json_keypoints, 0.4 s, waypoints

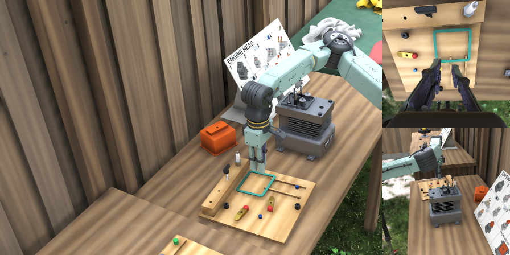R 516 335 125, 1 -1 -100, 40 -92 1, 22. Base. Camera -441 1065 1088, 73 -39 -56, -53 -84 -11
{"arm": {"points": [515.1, 335.8, 244.6, 507.4, 354.4, 124.5, 524.1, 315.8, 124.8]}, "base": [0.0, 0.0, 0.000]}

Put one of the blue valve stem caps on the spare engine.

{"arm": {"points": [430.5, 415.4, 174.6, 422.6, 434.8, 54.6, 439.2, 396.2, 54.6]}, "base": [-0.1, 0.0, 0.000]}
